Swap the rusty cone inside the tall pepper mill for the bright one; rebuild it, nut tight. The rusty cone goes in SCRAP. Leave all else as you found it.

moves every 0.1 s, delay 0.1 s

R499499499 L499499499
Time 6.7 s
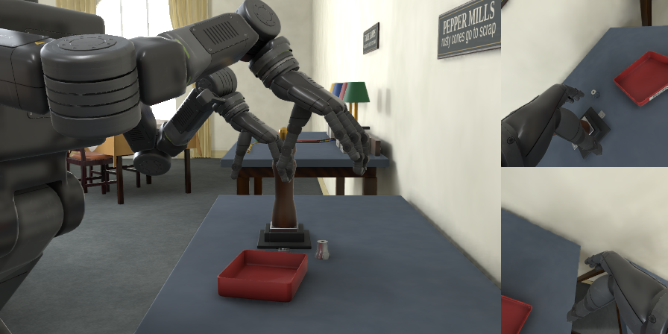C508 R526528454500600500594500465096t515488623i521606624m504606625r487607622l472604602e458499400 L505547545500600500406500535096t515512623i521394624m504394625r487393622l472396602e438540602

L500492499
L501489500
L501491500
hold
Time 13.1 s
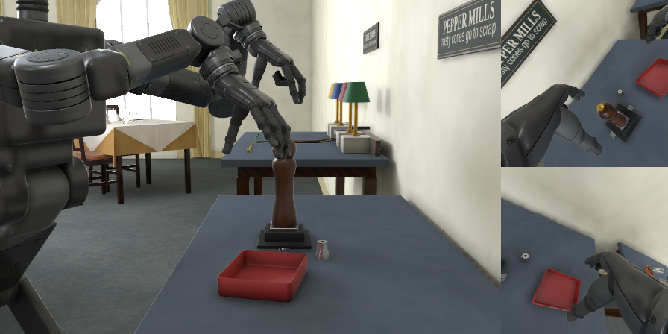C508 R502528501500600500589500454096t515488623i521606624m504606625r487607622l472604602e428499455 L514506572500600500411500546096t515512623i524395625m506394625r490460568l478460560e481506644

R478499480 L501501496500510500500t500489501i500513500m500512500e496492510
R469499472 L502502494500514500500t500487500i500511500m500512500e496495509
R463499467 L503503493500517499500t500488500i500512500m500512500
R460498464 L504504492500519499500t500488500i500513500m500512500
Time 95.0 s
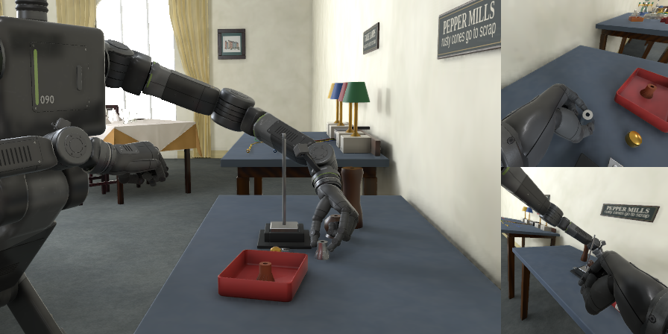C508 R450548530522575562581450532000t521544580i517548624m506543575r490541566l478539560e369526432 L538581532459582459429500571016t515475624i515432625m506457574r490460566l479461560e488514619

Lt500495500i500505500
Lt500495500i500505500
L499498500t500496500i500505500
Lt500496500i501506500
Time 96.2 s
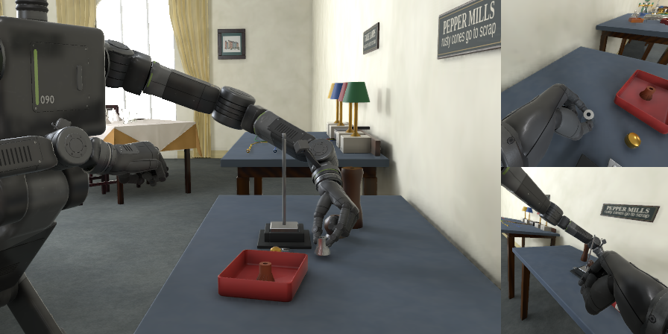C508 R450548530522575562581450532000t521544580i517548624m506543575r490541566l478539560e369526432 L538579532459582459429500571007t515469624i515439625m506456569r490460561l479460555e489513619

L499490500t502484495i503515495m500500497r500500497l500500498e502492502
Lm500500497l500500498
Lm500500497r500499498l500499498
Lm500500497
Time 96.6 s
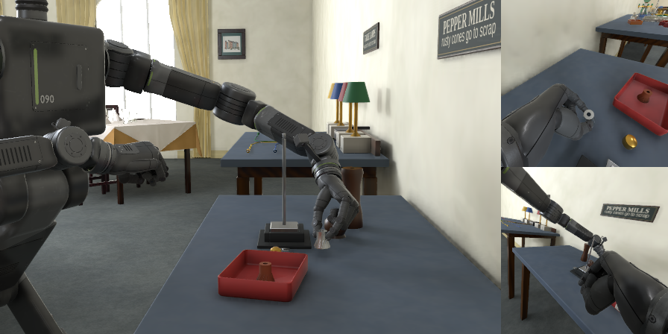C508 R450548530522575562581450532000t521544580i517548624m506543575r490541566l478539560e369526432 L538576532459582459429500571007t515469624i516439625m506456566r490460558l479460553e489511620

hold
L499491501m500499498r499499499l500499499
L498478502
L495463507500498499500
L489452513500494500500t503484495r500498499
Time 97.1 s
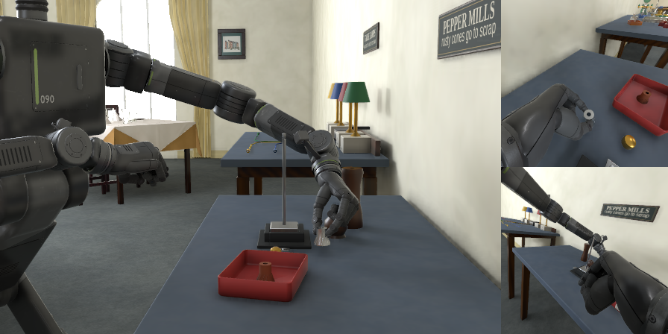C508 R450548530522575562581450532000t521544580i517548624m506543575r490541566l478539560e369526432 L538573532459582459429500571007t515469624i517439625m506455562r490459557l478459551e490509622

L486445520500491500500e494458541
L483442522500490500500e490456541
L483443523500491500500e486460538
L483444522500491501500e483466535
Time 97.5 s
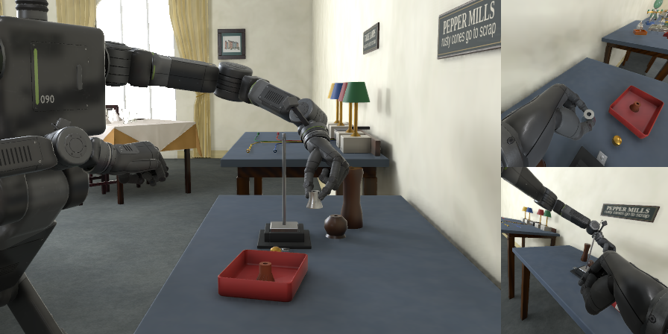C508 R450548530522575562581450532000t521544580i517548624m506543575r490541566l478539560e369526432 L534553539464582456422500563007t516469624i517439625m506455562r490457556l478459551e488494636

L483444522500490501500
L483444522500490501500
L482445524500490500500
L482447528500489500500
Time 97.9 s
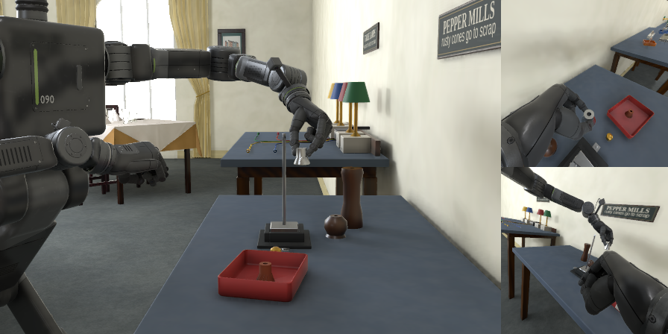C508 R450548530522575562581450532000t521544580i517548624m506543575r490541566l478539560e369526432 L528531548470582451415500552007t516469624i517439625m506455562r490457556l478459551e480482650

L482454533500489500500
L483466537500488501500
L487485532500490501500
L493505519
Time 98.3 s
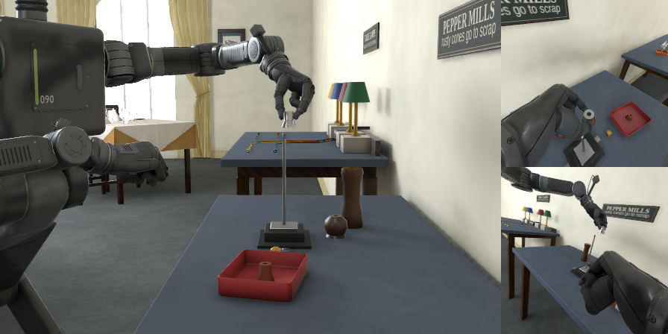C508 R450547530522575562581450532000t521544580i517548624m506543575r490541566l478539560e369526432 L521514560479582447408501538007t516469624i517439625m506455562r490457556l478459551e468480663

L497514507
hold
L500503499
hold
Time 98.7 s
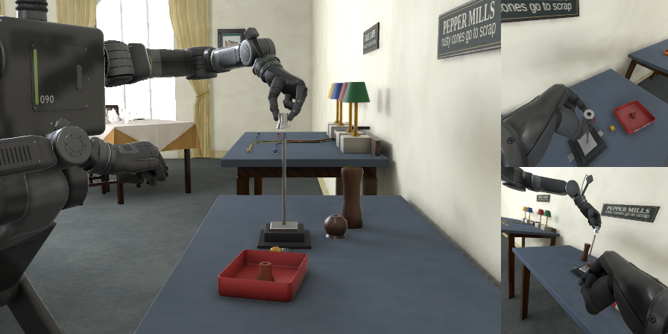C508 R450547530522575562581450532000t521544580i517548624m506543575r490541566l478539560e369526432 L519516566481582446406500534007t516469624i517439625m506455562r490457556l478459551e464482667

hold
hold
hold
L500499498500499500500
L501500498
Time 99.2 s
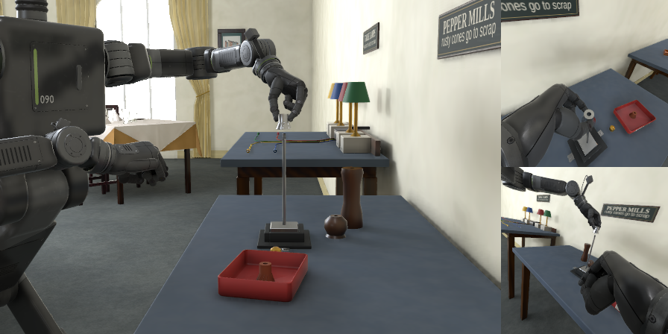C508 R450547530522575562581450532000t521544580i517548624m506543575r490541566l478539560e369526432 L520517566481582446406500534007t516469624i517439625m506455562r490457556l478459551e464482667

hold
L500499499
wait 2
L499500499
L499502499
L499505499
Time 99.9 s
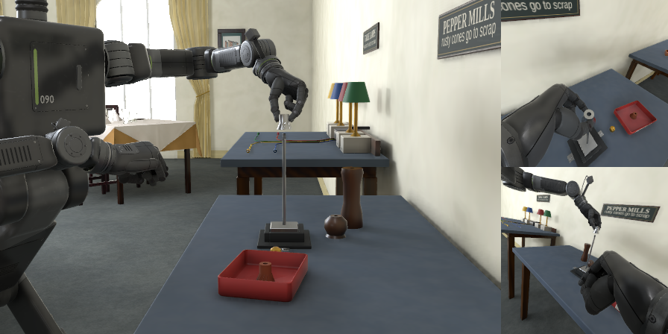C508 R450547530522575562581450532000t521544580i517548624m506543575r490541566l478539560e369526432 L520517565481582446406500533007t516469624i517439625m506455562r490457556l478459551e464482666

L499505499
L499505500
L500505500
L500505499
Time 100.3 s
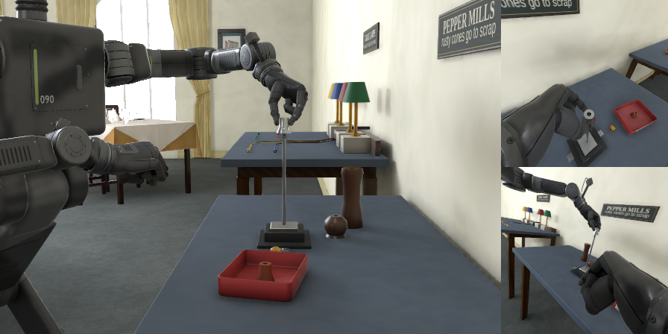C508 R450547530522575562581450532000t521544580i517548624m506543575r490541566l478539560e369526432 L520519565481582446406500533007t516469624i517439625m506455562r490457556l478459551e464482667

L500504499
hold
hold
hold
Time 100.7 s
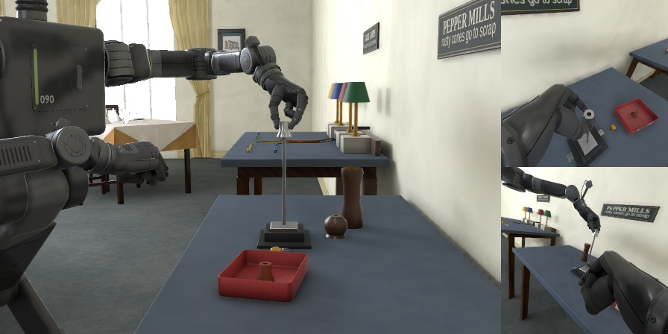C508 R450547530522575562581450532000t521544580i517548624m506543575r490541566l478539560e369526432 L520521565481582446406500533007t516469624i517439625m506455562r490457556l478459551e464483667

L499508499
L499518499t503484495i501515495
L499531499
L500538499
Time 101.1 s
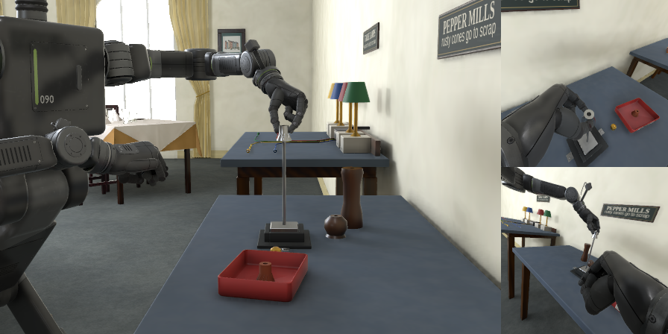C508 R450547530522575562581450532000t521544580i517548624m506543575r490541566l478539560e369526432 L520524565481582446406500533007t516469624i516439625m506455562r490457556l478459551e464483667

L500545499
L499547499e508504494
L499549499e510503492
L499549499
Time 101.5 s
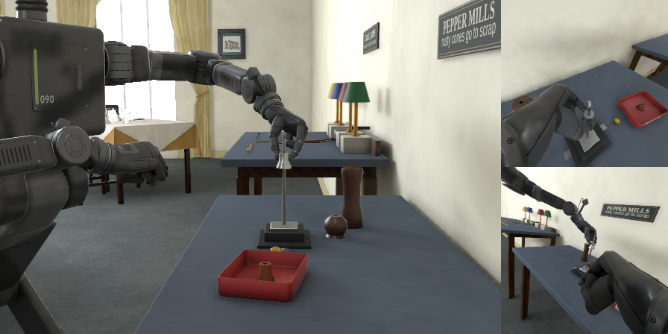C508 R450547530522575562581450532000t521544580i517548624m506543575r490541566l478539560e369526432 L520541565481582446406500533007t517469624i515439625m507455562r490457556l478459551e466485665

L499549499
L499548499
L499542499
L499534499
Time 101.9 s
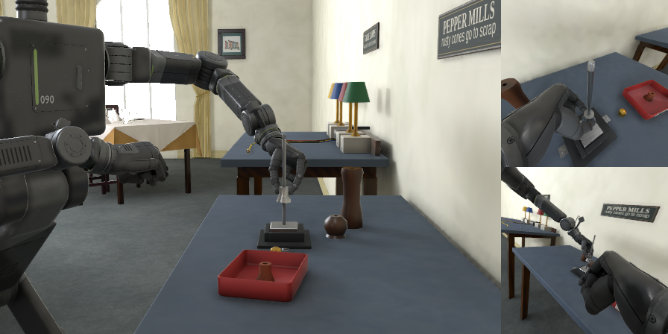C508 R450547530522575562581450532000t521544580i517548624m506543575r490541566l478539560e369526432 L520561565481582446406500533007t517469624i515439625m507455562r490457556l478459551e470488661

L500522499
R499499499 L500514499
L500505499
hold
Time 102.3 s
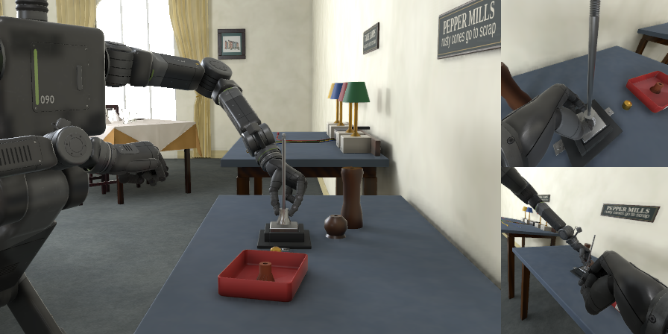C508 R450547530522575562581450532000t521544580i517548624m506543575r490541566l478539560e369526432 L520572565481582446406500533007t517469624i515439625m507455562r490457556l478459551e472493658

hold
Lt501488496i502511496
Lt500496499i500504499
Lt500501500i500499500
Lt500501500i500499500
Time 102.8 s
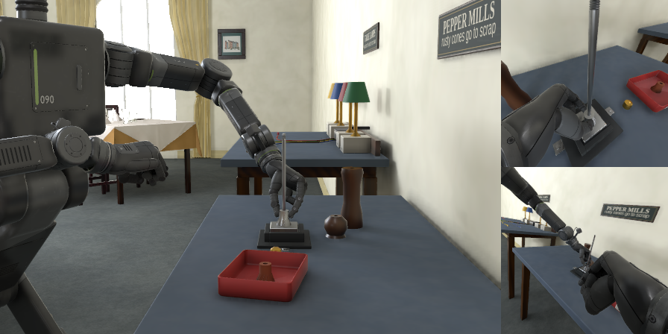C508 R450547530522575562581450532000t521544580i517548624m506543575r490541566l478539560e369526432 L520572565481582446406500533008t517469624i515438625m507455562r490457556l478459551e472494658

Lt500501500i500498500
Lt501502500i500498500
hold
Lt500501500
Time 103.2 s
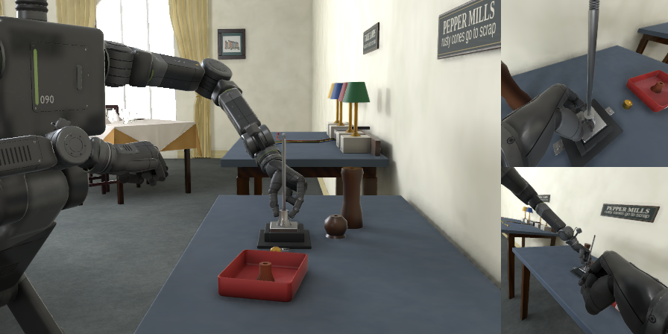C508 R450547530522575562581450532000t521544580i517548624m506543575r490541566l478539560e369526432 L520572565481582446406500533012t517472624i515436625m507455562r490457556l478459551e472494658

L500499501t499502500i500497500m500501505r500501502l501502502
L503493509t499507500i500492500m500501506r500502506l500502505
L506487517t499507500m500501508r500501504l500501504
L509482521t499505500m500500506r500503504l500500503
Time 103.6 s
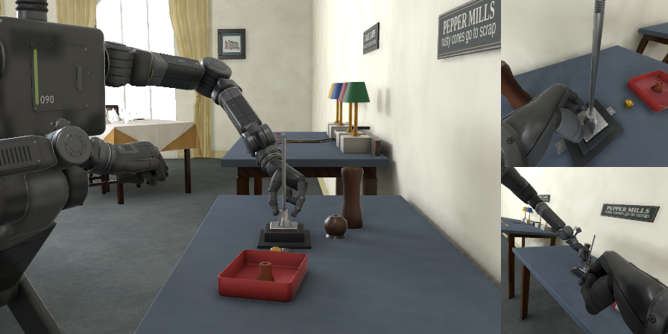C508 R450547530522575562581450532000t521544580i517548624m506543575r490541566l478539560e369526432 L521571567481582446406500533019t516477624i515430625m507456567r490459560l478461554e472493659

L509483521m500500505r500502504e495481507
L510482520l500500502
L511481520t500503500i500497500m500500502
L517473522t500508500i500491500r500499502l500500502
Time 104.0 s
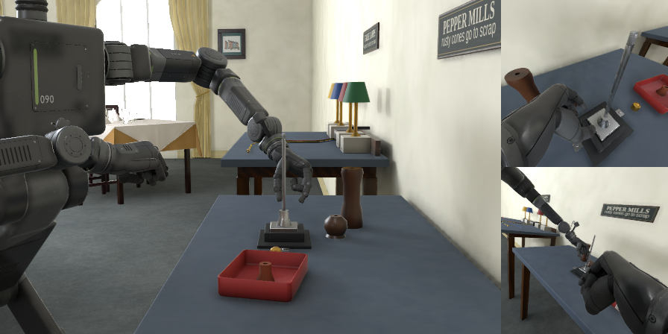C508 R450547530522575562581450532000t521544580i517548624m506543575r490541566l478539560e369526432 L525564576481582446406500533023t516480624i515427625m507456573r490461564l478460557e469486662

L523464524500500500500t500513500i500486500
L528460525500499500500t500515500i500485500l501500502
L530461525
L534465526501499500500
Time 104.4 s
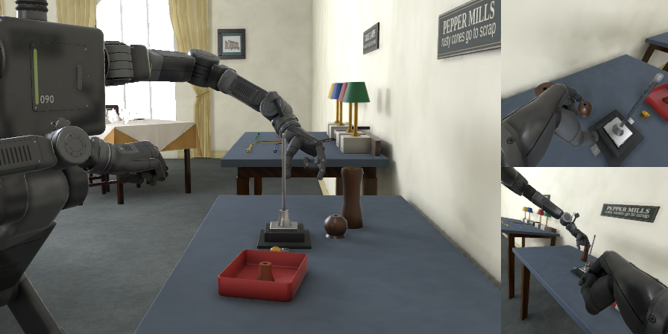C508 R450547530522575562581450532000t521544580i517548624m506543575r490541566l478539560e369526432 L534551586482582445405500532046t515494624i515411625m507456574r490460566l479461559e464486667

L538471528t500499500i500502500
L541480530500499500500
L543488531
L543497531
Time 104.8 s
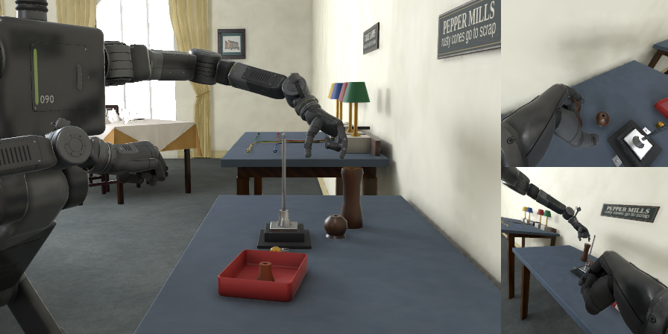C508 R450547530522575562581450532000t521544580i517548624m506543575r490541566l478539560e369526432 L549541597482582445405500531047t516496624i515411625m507456574r490460566l479460559e466485665

L540502528
L532505522
L522505515
L511503507
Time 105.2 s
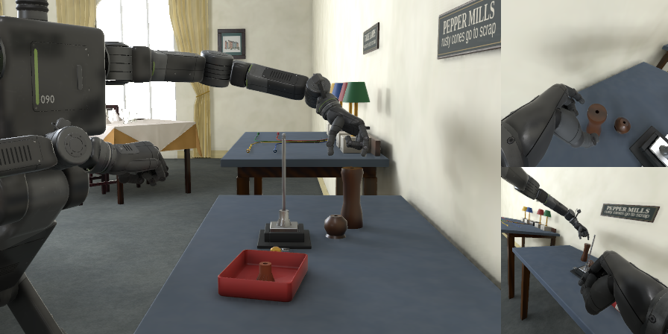C508 R450547530522575562581450532000t521544580i517548624m506543575r490541566l478539560e369526432 L564542607482582445405500531047t515495624i515411625m507456574r490460566l479460559e475486657

hold
hold
hold
hold
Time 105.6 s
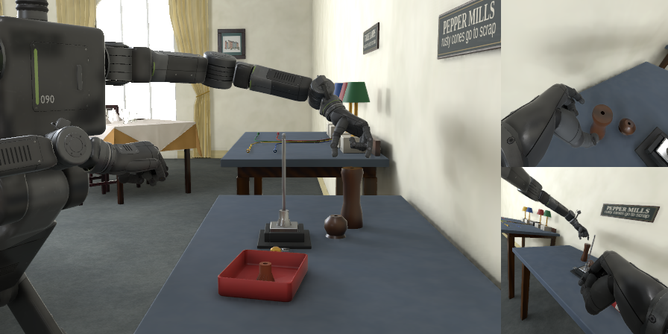C508 R450547530522575562581450532000t521544580i517548624m506543575r490541566l478539560e369526432 L566543609482582445405500531047t515495624i515411625m507456574r490460566l479460559e477487654

hold
L499498500
hold
L499498500
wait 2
L500500498
L501506491t500497500i500503500
L501513483t500492500i500508500m500500498r500500498l500500499
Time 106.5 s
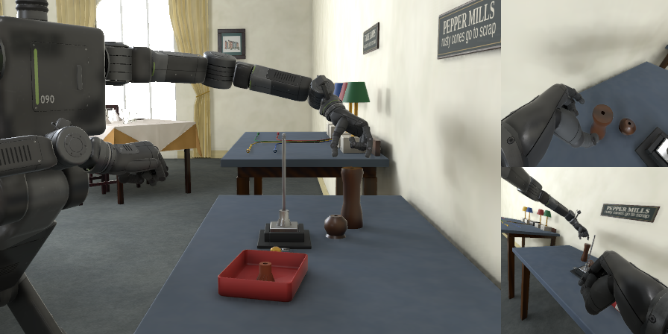C508 R450547530522575562581450532000t521544580i517548624m506543575r490541566l478539560e369526432 L566543609483582445405500531046t515495624i515412625m507456574r490460566l479460559e477487654

L500518478t500496500i500504500m499500500r500500501l500501500
L497519477t500493500i500507500r499500500e503511495
L496517480t500501500i500499500m500500501r500500501l500500501e501511497
L495513483i500498500e501509498
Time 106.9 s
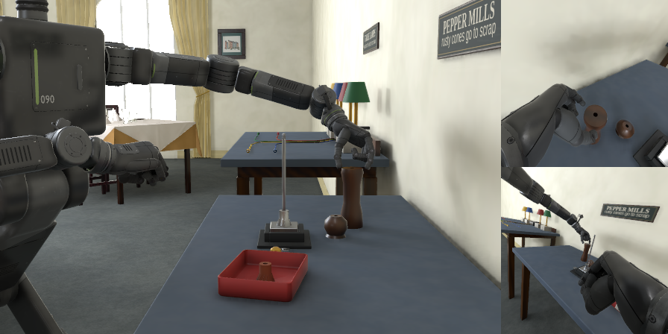C508 R450547530522575562581450532000t521544580i517548624m506543575r490541566l478539560e369526432 L566550600482582445405500531035t516488624i515419625m506456574r490460566l479461559e479490651

L496507490
hold
hold
Lt500497500i500503500
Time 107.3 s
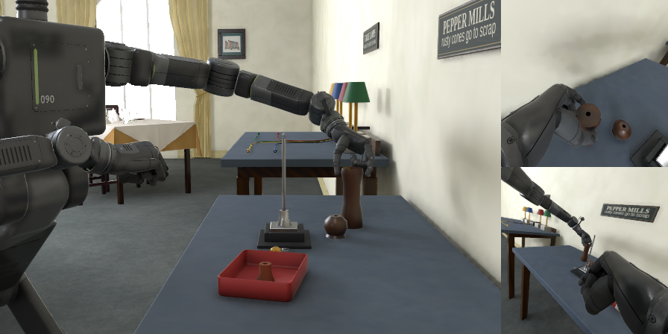C508 R450547530522575562581450532000t521544580i517548624m506543575r490541566l478539560e369526432 L565553597482582445405500531040t515491624i515416625m506456574r490460566l478461560e479492651

Lt500495500i500505500
Li500505500
Lt500496500i500505500
Lt500498500i500503500
Lt500490499i501510499m500500498r500500498l500500498
Lt501482497i502517497m500500497r500500497l501500497
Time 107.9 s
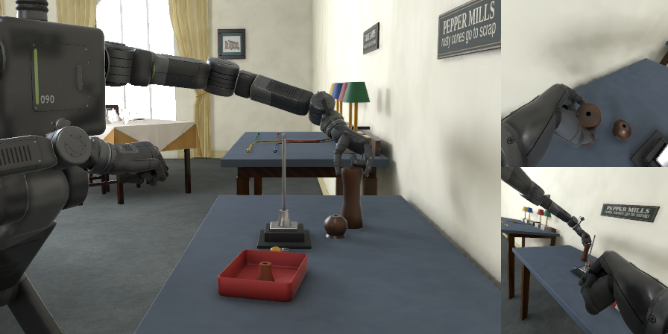C508 R450547530522575562581450532000t521544580i517548624m506543575r490541566l478539560e369526432 L565553597482582445405500531034t515488625i515421626m506456574r490460566l478461560e479492651

Lt501480497i502520496m500500497r500500497
L499497499t502479497i502521496m500500497r500500497l501499497
L499492499i502521496m500500497r500500497
L499486499t501479496m500500497r500500497l500500498
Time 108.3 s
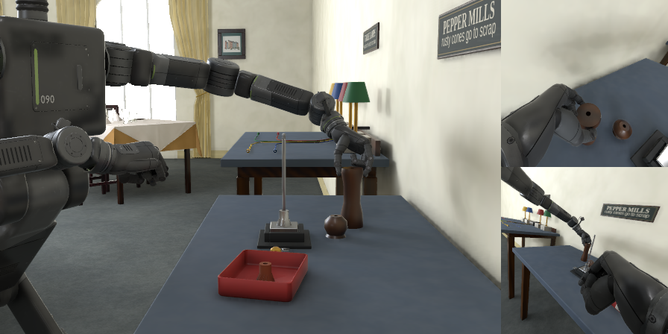C508 R450547530522575562581450532000t521544580i517548624m506543575r490541566l478539560e369526432 L565553597482582445405500531032t515486624i515422625m506456570r490460563l479460556e479492651

L499483499m500500497r500500497l500500498
L499485500
L499490500m500500497r500499497l500499498
hold
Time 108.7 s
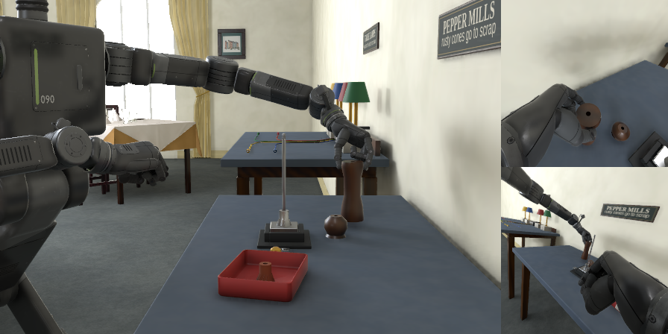C508 R450547530522575562581450532000t521544580i517548624m506543575r490541566l478539560e369526432 L565549597483582445405500531031t515486624i515422625m506456567r490460559l479460554e478491652

hold
Lt502479496m500499498r499499499l500499498
L499498499
hold
Lr500498499
hold
L499498499
hold
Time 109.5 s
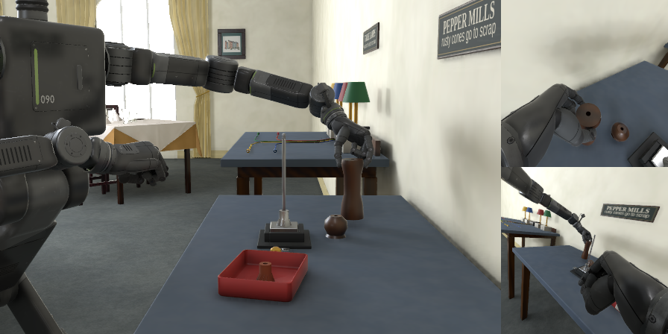C508 R450547530522575562581450532000t521544580i517548624m506543575r490541566l478539560e369526432 L565548597482582445405500531032t515485624i515422625m506455563r490457556l478458551e478490652

hold
L497485498
L494471495
L486457490
L477453484
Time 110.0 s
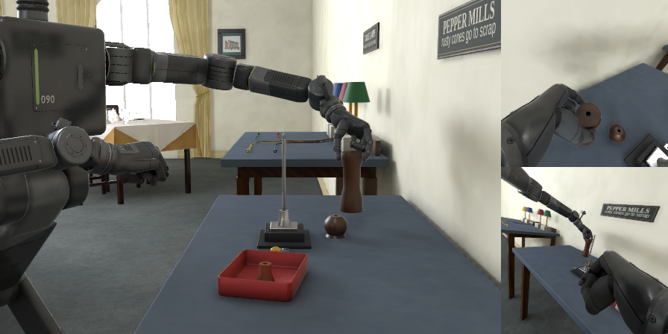C508 R450547530522575562581450532000t521544580i517548624m506543575r490541566l478539560e369526432 L564541596483582445405500531032t515485624i515422625m506455563r490457556l478458551e477488654

L471450480
L469450478
L469451478500501501500
L470451478
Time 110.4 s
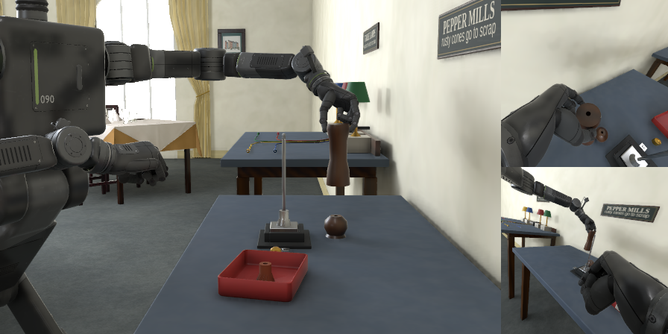C508 R450547530522575562581450532000t521544580i517548624m506543575r490541566l478539560e369526432 L553523589483582446405500531032t515485624i515422625m506455563r490457556l478458551e471483660

Re500501500 L470451478e492489506
L470451478500501500500
L468451476
L467454476
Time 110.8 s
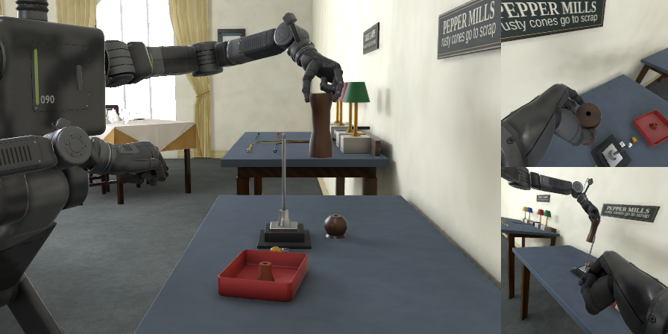C508 R450547530522575562581450532000t521544580i517548624m506543575r490541566l478539560e369526432 L541504580482582446405500532032t515485624i515422625m506455563r490457556l478458551e467479663

L466456474
L464460473500501500500
L463468473
L466479475t503479497
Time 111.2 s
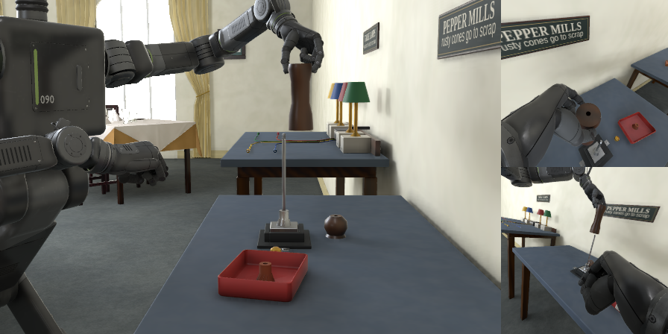C508 R450547530522575562581450532000t521544580i517548624m506543575r490541566l478539560e369526432 L528488570482582446405500532032t515485624i515422625m506455563r490457556l478458551e467476663

L477496483
L488510491
L496512497
L499506499
